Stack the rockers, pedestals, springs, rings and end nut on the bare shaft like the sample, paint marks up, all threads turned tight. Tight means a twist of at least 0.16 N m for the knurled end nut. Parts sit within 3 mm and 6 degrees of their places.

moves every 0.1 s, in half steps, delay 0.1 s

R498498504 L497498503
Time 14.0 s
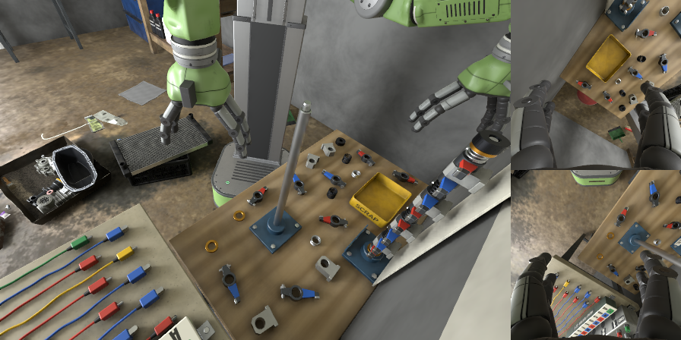C549 R480575333500600500598500482126t518426647i518574647m482574647r482426647e468528408 L610575352500600500402500518126t518574647i518426647m482426647r482574647e574530418

hold
hold
L500498503
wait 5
R496500501499498501500 L497498503500502500500t500499500i500501500m500501500r500499500
R486510499495488510500t500506500i500494500m500494500r500506500 L490498504501510499500t500494500i500506500m500506500r500494500
R473524498494476520500t500512500i500489500m500489500r500511500 L481500506504520499500t500488500i500512500m500512500r500488500
R452540490490458536500t500511500i500489500m500489500r500511500 L469500507509534498500t500489500i500512500m500512500r500488500
R436548481487444548500t500509499i500489499m500489499r500510499 L459502508510548496500t500491500i500511500m500511500r500489500
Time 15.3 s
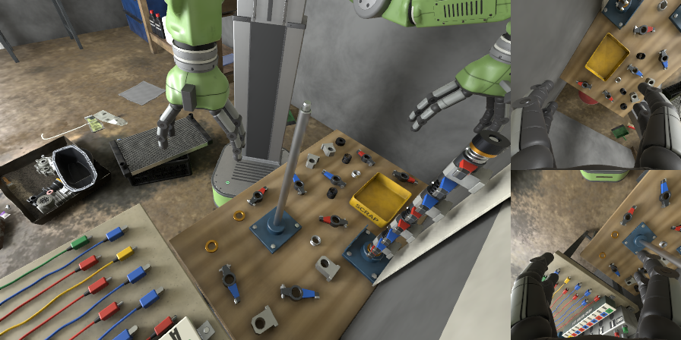C549 R477577332493600498599507490119t518432647i518568647m482568647r482432647e469529409 L608575352501600502403500525119t518568647i518433647m482433647r482567647e574530418

R427548475488434558500t500506500i500489500m500489500r500511500 L449504509513560493500t500494500i500511500m500511500r500489500
R426538470489430562500t500505500i500489500m500489500r500511500 L440506509513568491500t500495500i500511500m500511500r500489500e469502504
R428528466493426566500t500506500i500488500m500488500r500512500 L435506509512572489500t500495500i500511500m500511500r500489500e466502510
R429520465496426569500t500507500i500489498m500489498r500511498 L433504510512574489500t500493500i500511500m500511500r500489500e462506518
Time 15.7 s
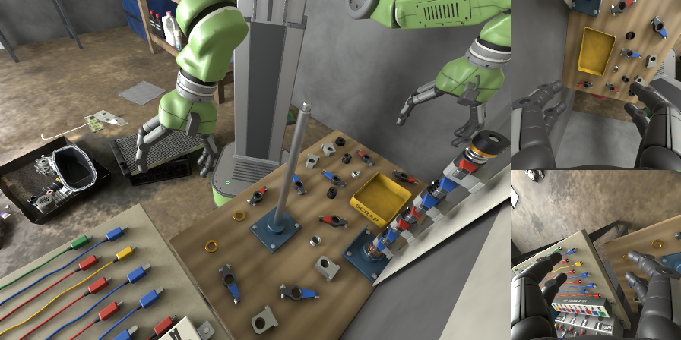C549 R461587325458588477580548536093t518443647i518552647m482552647r482448647e471538416 L597576354509599509425501566092t518556647i518448647m482448647r482552647e566531420

R435514465497426571500t500508500i500489493m500489493r500511493 L432506511512574486500t500492500i500511500m500511500r500489500e462510521
R445508467499428569500t500508500i500488487m500488487r500512487e495532530 L432504509508572485500t500491500i500512500m500512500r500488500e464520525
R452504468503430571500t500508498i500488486m500488486r500512486e485538546 L429506509506572483500t500491500i500511500m500511500r500489500e466530531
R456502470504430572500t500509494i500489491m500489491r500511491e490530528 L429506509503572483500t500491500i500505500m500505500r500495500e470538536
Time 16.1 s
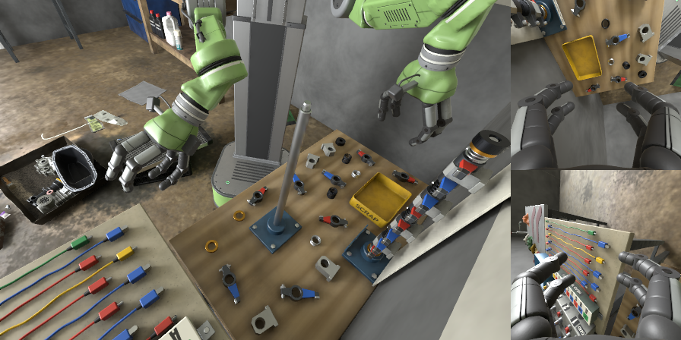C549 R448589316440562450523573564067t518453647i518536637m482536637r482464637e469545424 L584577355524597507469501595069t518547647i518462647m482462647r482538647e558535426

R458506479507430572500t500509491i500489496m500489496r500511496 L427508510502572485500t500492500i500504500m500504500r500496500
R462502483507432572500t500510488i500491499m500491499r500510499 L427504510499572484500i500501500m500501500r500499500
R462512494510434573500t500511489r500506499e468548557 L427508513498572483500t500493499i500514497m500514497r500486497e490520528
R463512501511436571500t500509493r500504499e480530535 L427506513496572484500t500498500i500501500m500501500r500499500e492538553
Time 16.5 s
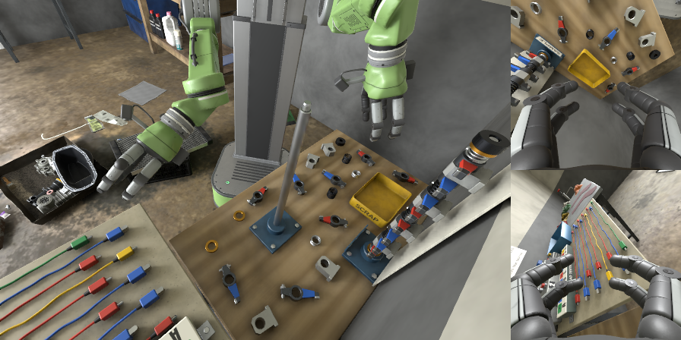C549 R440590310445536424454562563042t518466635i518524631m482524631r482476631e463553434 L569579356536593492522501598055t518537647i518466647m482466647r482534647e554543436

R459514511511438571500t500507497 L427508516492572486500t500495499i500505499m500505499r500495499
R454512521511438571500t500505500r500501500 L427508516491572487500t500498500i500494501m500494501r500506501
R448510532511438571500t500505500 L427510516489570488500
R445498537510440573500t500505500i500497499m500497499r500502500 L427506516488570490500
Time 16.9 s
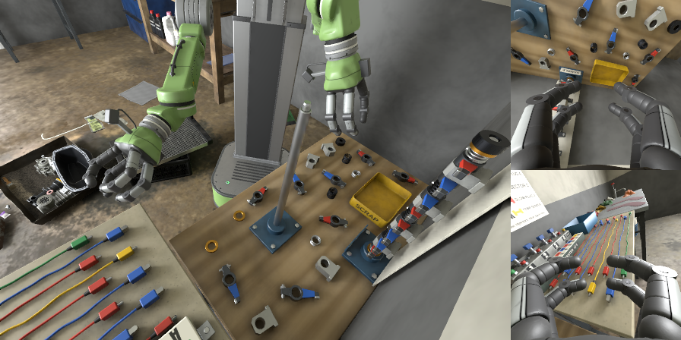C549 R433593311465523409413527541032t518474631i518522631m482522631r482478630e458555442 L556580358536588471562500578046t518533646i518471646m482471646r482529646e554549446

R446486542510442575500t500506498i500494497m500494497r500505498e469514537 L429508517486572491500
R452476542510444575500t500501500i500500499m500500499r500499500 L430508518485572492500
R461470544511442577500i500502501m500502501 L431508520485572495500
R471480546517442577500r500497501 L434508520485568498500
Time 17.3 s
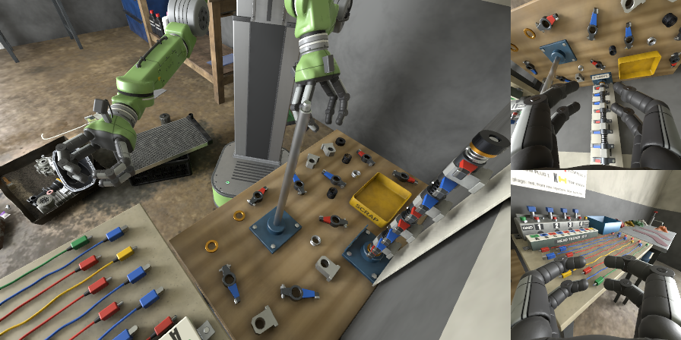C549 R422590320498520402405469496023t518480630i518519629m482519629r482480630e451557451 L538582360519581445595500531049t518533646i518467647m482467647r482533647e561552462

R484490547518442576500 L444508516486560499500
R492502551521442573500 L454506512487550501500
R499512555527440573500 L467504509491536502500
R502522564531436575500 L479502506494524503500
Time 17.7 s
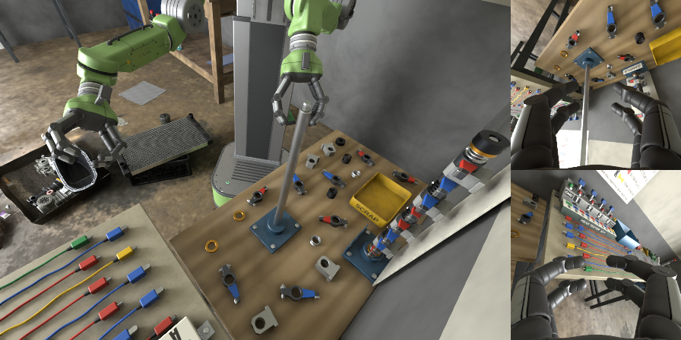C549 R420590329520535408437433461027t518478631i518521631m482521631r482478630e447556451 L527583363497576435600499495050t518533646i518467647m482467647r482533647e565552469

R500528571533434571500 L491500505497512503500
R498532575536434565500 L498500504
R494530579539434562500
R490528586543434561500 L501500501500500500500
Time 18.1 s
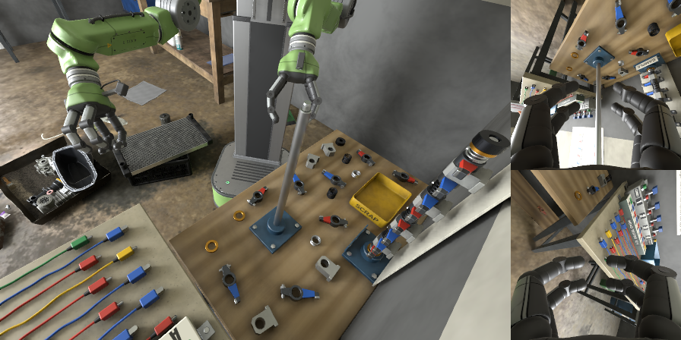C549 R420597343531566432500428430027t518478631i518521631m482521631r482478630e445553450 L524583363489574434599500484050t518533646i518467647m482467647r482533647e566552471

R481520591546432558500
R477512592547432557500
R473500585546438550500
R472492572544446541500
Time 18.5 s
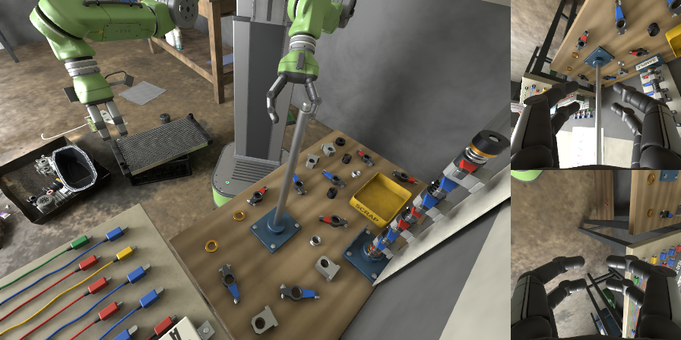C549 R415603366517595474565470430027t518478631i518521631m482521631r482478630e445550447 L524583363489575434599500484050t518533646i518467647m482467647r482533647e566552471

R475486556537458531500
R483486538526470522500
R492492518514484512500
hold
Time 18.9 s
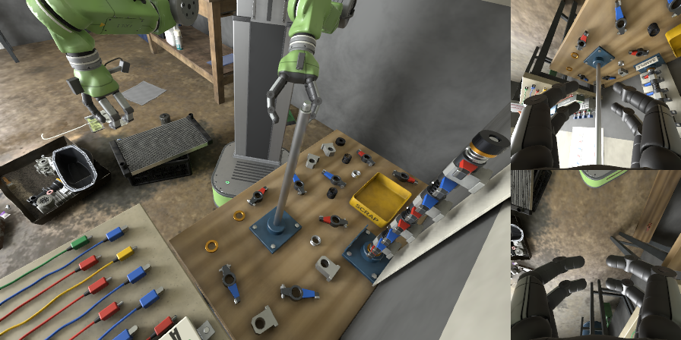C549 R410601377501600499585499448027t518478631i518521631m482521631r482478630e446549445 L524583363489575434599500484050t518533646i518467647m482467647r482533647e566552471

R501498501
hold
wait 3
R503498503 L501500504
hold
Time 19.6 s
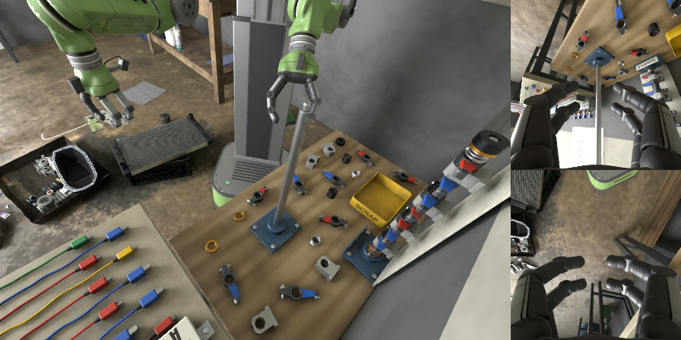C549 R410601377500600500586500448027t518478631i518521631m482521631r482478630e446549445 L524583363489575434599500484050t518533646i518467647m482467647r482533647e566552471

hold
R501498501
hold
B501499504
B505496514
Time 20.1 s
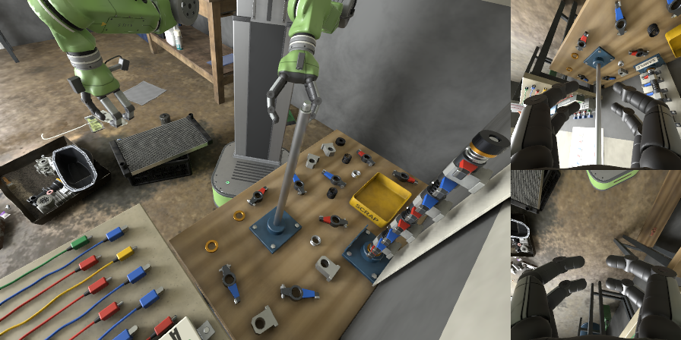C549 R410601377500600500586500448027t518478631i518521631m482521631r482478630e446549445 L524583364489575434599500484050t518533646i518467647m482467647r482533647e566552472

B510492530
B515488545
B519486557
L497500497 B523483567
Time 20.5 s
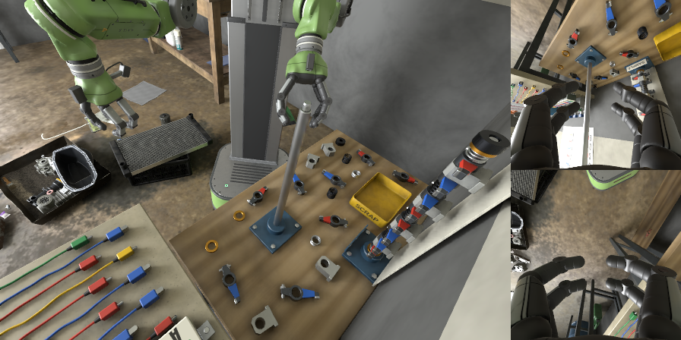C549 R417600364500600499590500457027t518478631i518521631m482521631r482478630e445549437 L531583362496574433600500494050t518533646i518467647m482467647r482533647e564552473

B525482573
B526482575
B525483571
B523484566
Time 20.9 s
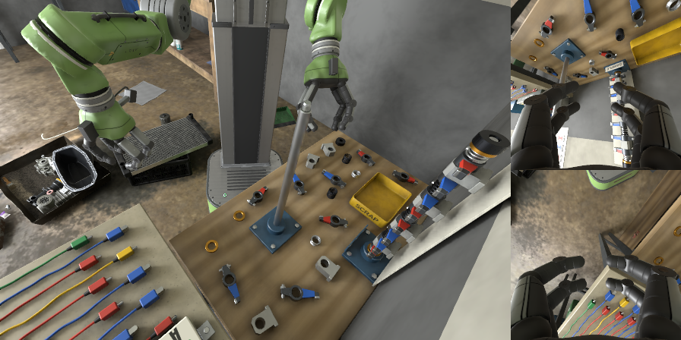C549 R434601337500600500597500477027t518478631i518521631m482521631r482478630e447549416 L546583359510575434599500514050t518533646i518467647m482467647r482533647e556552475

B519486556
B514489543
B509493528
B504496514
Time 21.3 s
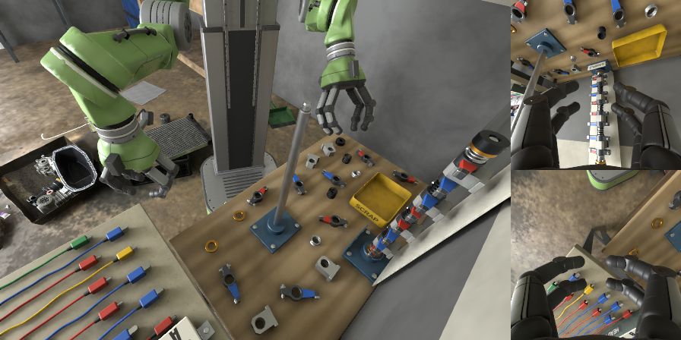C549 R450601321500600500600500491027t518478631i518521631m482521631r482478630e451549399 L558584359519575436596500529050t518533646i518467647m482467647r482533647e549552475

B500495511
B496490521
B494482537
B492475551
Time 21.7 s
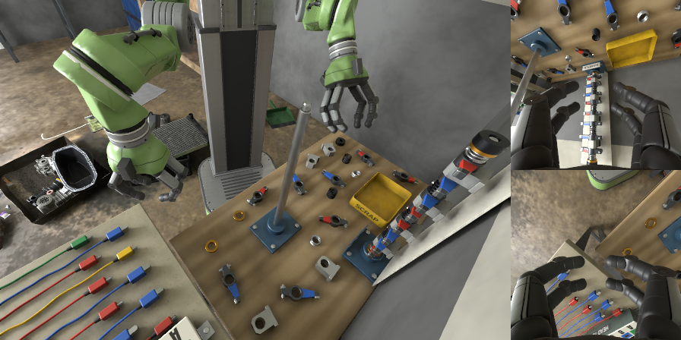C549 R455600319500600500600500497027t518478631i518521631m482521631r482478630e452549396 L561583363522575437594500534050t518533646i518467647m482467647r482533647e546552477

B491470562
B491466570
B491464574
B491464574
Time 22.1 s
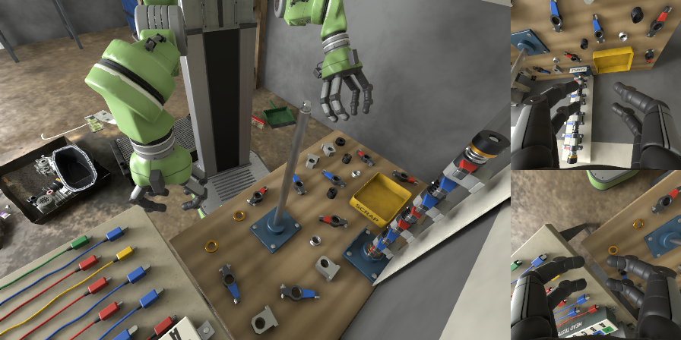C549 R467601313500600500599500515027t518478631i518521631m482521631r482478630e451549389 L563583375534574442586500551050t518533646i518467647m482467647r482533647e530552484

B491467569
B492471561
B493477550
B495483536
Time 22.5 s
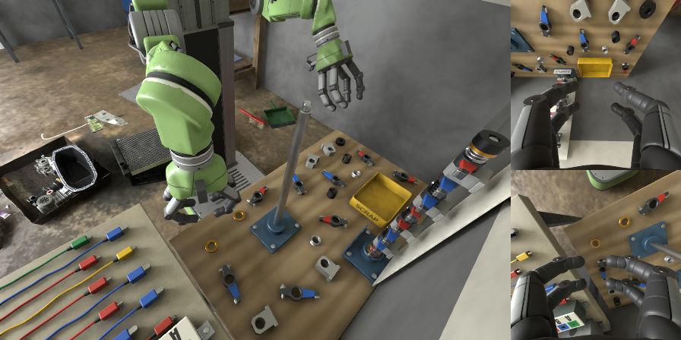C549 R481601309500600500594500533027t518478631i518521631m482521631r482478630e452549381 L564583389544574450575500566050t518533646i518467647m482467647r482533647e509552490

B497491520
hold
hold
hold
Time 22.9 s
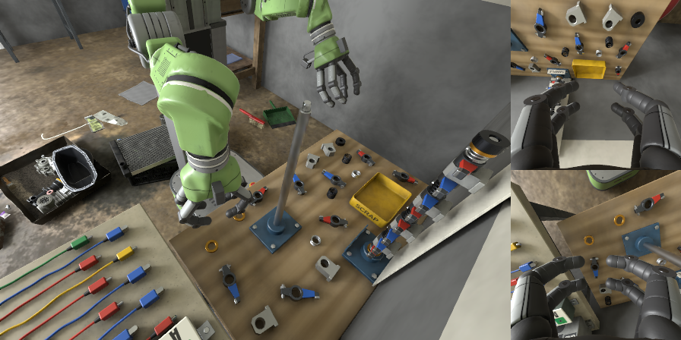C549 R485601309500600500592500538027t518478631i518521631m482521631r482478630e452549378 L564583393547574452571500570050t518533646i518467647m482467647r482533647e502552491

hold
hold
hold
R499504501 L499502501
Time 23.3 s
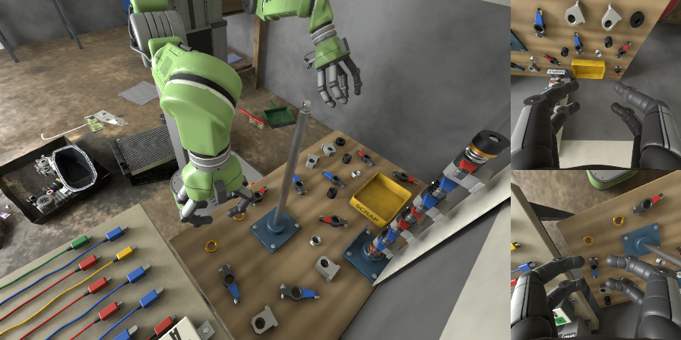C549 R486601309500600500592500538027t518478631i518521631m482521631r482478630e452549378 L564583393547575452572500570050t518533646i518467647m482467647r482533647e502552491

R499514501e501516499 L499516501e500516500
R501530501e501532499 L501532501e500534500
R501546501e500544500 L500548503e500544500
R501552501e500546500 L500552503e499544501
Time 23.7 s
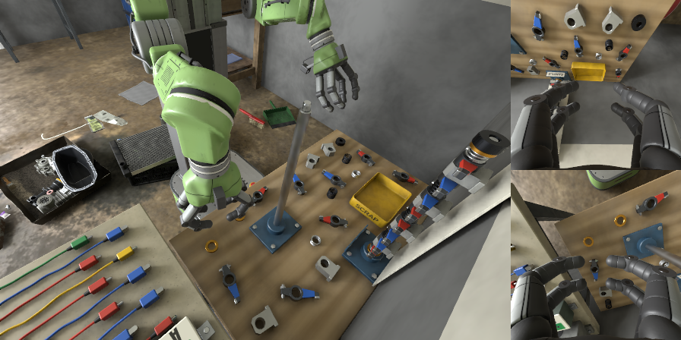C549 R486605309500600500592500538027t518478631i518521631m482521631r482478630e452552378 L564588393547575452572500570050t518533646i518467647m482467647r482533647e502555491

R499548501e499546501 L499550501e499544501
R497542503e500544500 L499542501e500544500
R497542503e500544500 L499542501e500544500
R499542501e500544500 L499542501e500544500
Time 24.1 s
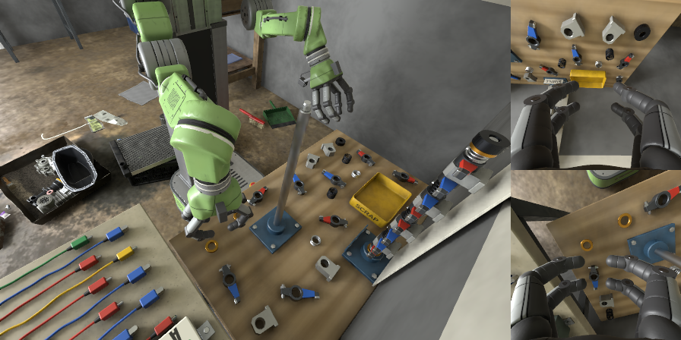C549 R486617309500600500592500538027t518478631i518521631m482521631r482478630e452564378 L564600393547574452572500570050t518533646i518467647m482467647r482533647e502567491

R500532500e501542499 L500534503e501544499
R500518500e501528499 L499518501e500532497
hold
L499498501
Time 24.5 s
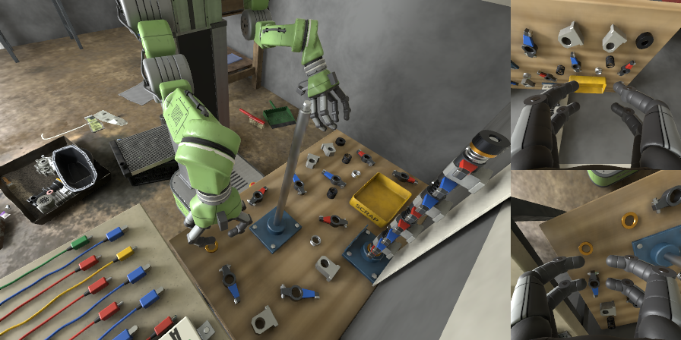C549 R486622309500600500592500538027t518478631i518521631m482521631r482478630e452570378 L564604393547575452572500570050t518533646i518467647m482467647r482533647e502573491

hold
hold
R493514501
R486532502
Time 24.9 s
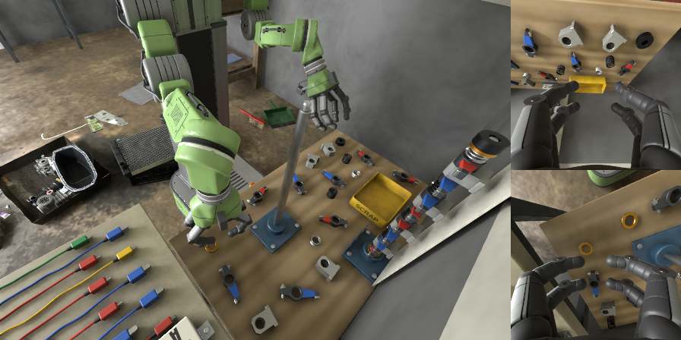C549 R486622309500600500592500538027t518478631i518521631m482521631r482478630e452570378 L564604393547575452572500570050t518533646i518467647m482467647r482533647e502573491

R479550501
R475556499
R476550500
R483534502
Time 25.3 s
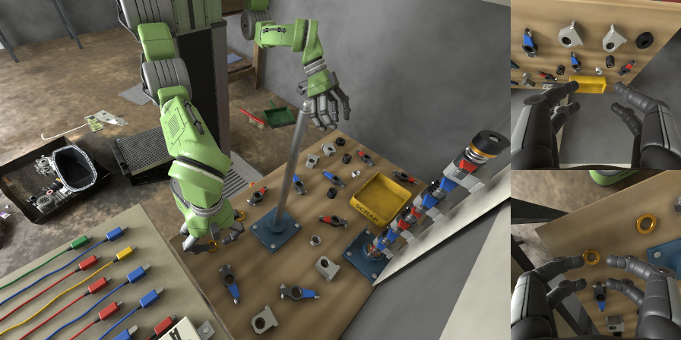C549 R481632309500600500592500538027t518478631i518521631m482521631r482478630e451572379 L564604393547575452572500570050t518533646i518467647m482467647r482533647e502573491

R491516502
hold
R500500503
hold
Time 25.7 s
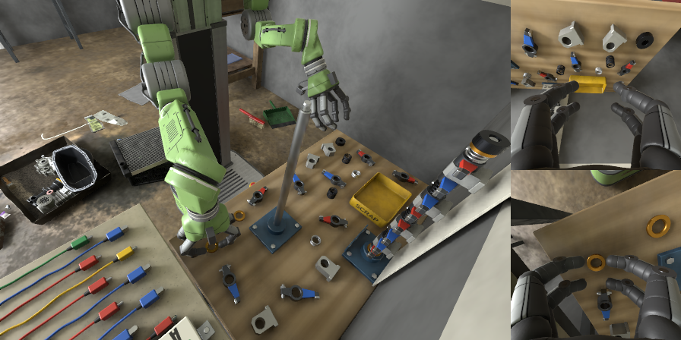C549 R480636309500600500592500538027t518478631i518521631m482521631r482478630e450574380 L564604393547575452572500570050t518533646i518467647m482467647r482533647e502573491

R500502500t500504500i500497500m500497500r500503500
R500516500500502500500t500507500i500495500m500495500r500505500
R500532500t500506500i500495500m500495500
R501534501i500495500m500495500r500505500
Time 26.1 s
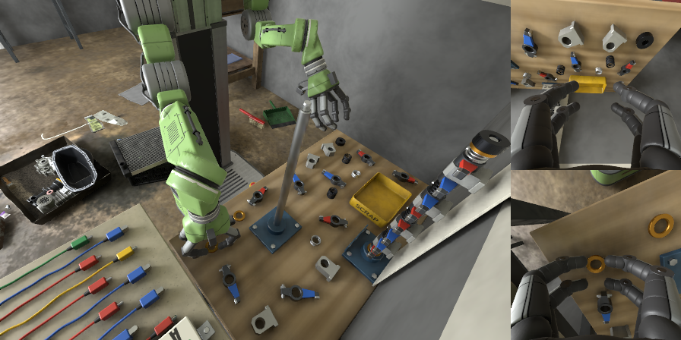C549 R480639309500600500593500537017t518484631i518518631m482518631r482482630e450574379 L564604393547575452572500570050t518533646i518467647m482467647r482533647e502573491

R501526501t500502500i500495500m500495500r500505500
R499514501t500502500i500495500m500495500r500505500
Rt500498500i500495500m500495500r500505500
Ri500495500m500495500r500505500
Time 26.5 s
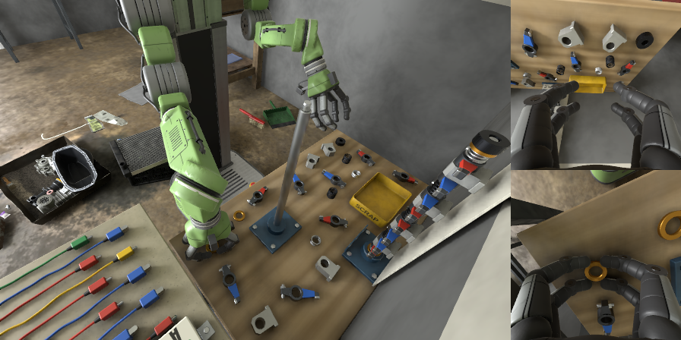C549 R480642308500600500593500537011t518486630i518513631m482513631r482487631e450575379 L564604393547575452572500570050t518533646i518467647m482467647r482533647e502573491

Ri500501500m500495500r500499500
R497506503501500501500i500501500m500495500r500500499
Ri500501500m500494500
Rm500495500
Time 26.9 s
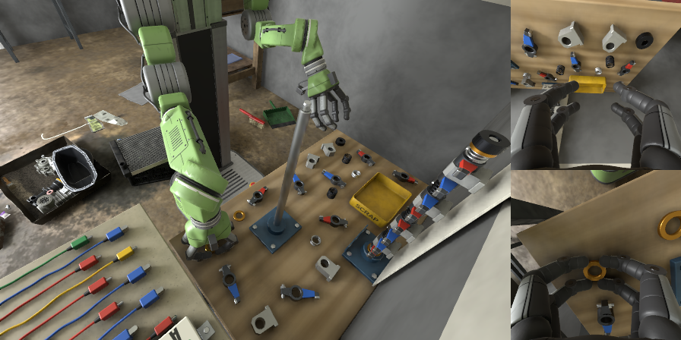C549 R480642308500600500593500537013t518484630i518512630m482509631r482487630e450575379 L564604393547575452572500570050t518533646i518467647m482467647r482533647e502573491

Rt500503499i500498499m500498499r500502499
R497504503t500505498i500495497m500496497r500506497
R497500503t500506498i500494497m500495497r500507497
R498492504
R502478509500498500500m500494497
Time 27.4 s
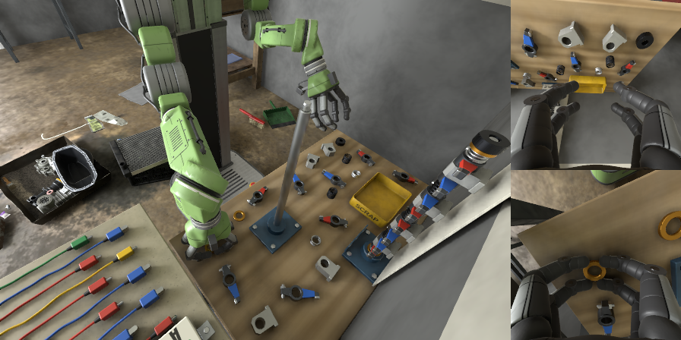C549 R480642309500600500593500537012t519485630i518512630m482509630r482487630e450575379 L564604393547575452572500570050t518533646i518467647m482467647r482533647e502573491

R509464516500496500500
R521456538500490500500
R534456561500484500500
R548460584500476500500
